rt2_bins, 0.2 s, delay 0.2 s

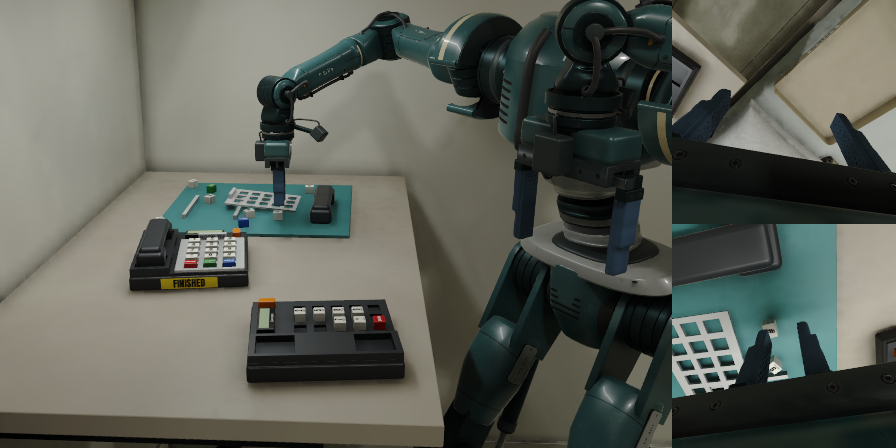R 292 -509 61, 0 1 -100, 52 85 1, 30. L 397 309 237, 0 0 -100, 0 100 0, 110. Base. Camera 980 801 497, -50 -80 -32, -85 53 1

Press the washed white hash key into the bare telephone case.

0 128 127 127 128 128 128 186 128 128 128 128 128 128 0 128 128 128
